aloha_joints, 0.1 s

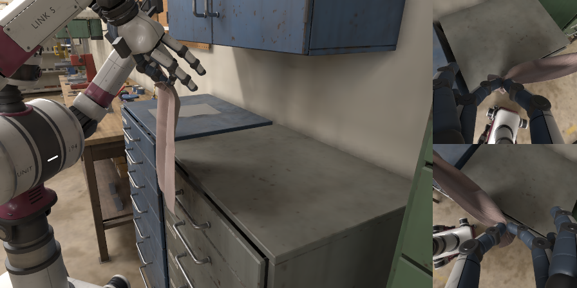R joints 134 18 104 60 -60 -94 66, 567 -14 1382, 21 53 -82, 97 -20 12, 0, tips 0 -7 146, 23 77 146, 0 10 148, -23 78 145. L joints 156 32 95 98 107 111 -11, 447 154 1391, 60 15 -78, 24 -97 -1, 0, tips 0 6 145, 23 -77 145, 0 -11 148, -23 -83 144. Torso joints 184. Camera 875 -611 1489, -29 89 -36, 95 31 0
[2.725, 0.550, 1.652, 1.703, 1.861, 1.932, -0.196, 0.00, 0.000, 0.006, 0.145, 0.023, -0.077, 0.145, 0.000, -0.011, 0.148, -0.023, -0.083, 0.144, 2.345, 0.312, 1.822, 1.042, -1.041, -1.632, 1.157, 0.00, 0.000, -0.007, 0.146, 0.023, 0.077, 0.146, 0.000, 0.010, 0.148, -0.023, 0.078, 0.145, 0.184]

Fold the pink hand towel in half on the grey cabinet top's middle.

[2.697, 0.582, 1.631, 1.750, 1.830, 1.906, -0.190, 0.00, 0.000, -0.011, 0.137, 0.023, -0.078, 0.145, 0.000, 0.015, 0.134, -0.023, -0.088, 0.141, 2.308, 0.321, 1.815, 1.086, -1.069, -1.556, 1.153, 0.00, 0.000, 0.013, 0.136, 0.023, 0.077, 0.145, 0.000, -0.017, 0.134, -0.023, 0.077, 0.146, 0.184]
